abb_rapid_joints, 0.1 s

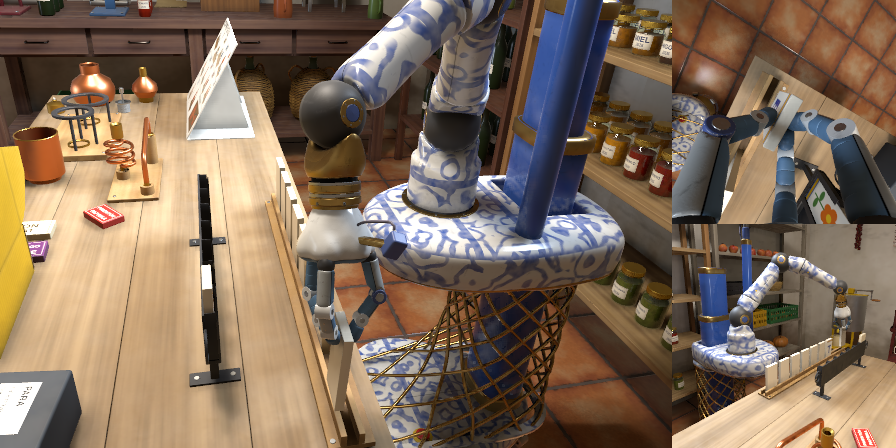R joints -72 34 -33 88 40 53 24, 387 472 148, 1 35 -94, 100 1 1, 8, tips 0 -16 146, 7 7 143, -7 7 144. Torso joints 435. Base. Camera 518 970 577, -21 -85 -48, -98 21 5
MoveAbsJ [-72.5,33.9,-32.7,88.4,40.4,52.8,23.9], vmax, fine, tool0;
g_MoveTo 7.8;
Set_thumb [0.0,-15.9,146.1];
Set_index [7.1,6.8,143.5];
Set_middle [-7.4,6.6,143.6];
Set_torso [434.9];
Set_base [0.0,0.0,0.0];

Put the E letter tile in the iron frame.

MoveAbsJ [-70.3,33.6,-34.5,83.6,39.5,58.5,23.8], vmax, fine, tool0;
g_MoveTo 0.0;
Set_thumb [0.0,-1.2,138.6];
Set_index [3.1,-5.2,138.4];
Set_middle [-1.4,-5.4,137.6];
Set_base [-0.1,0.1,0.0];
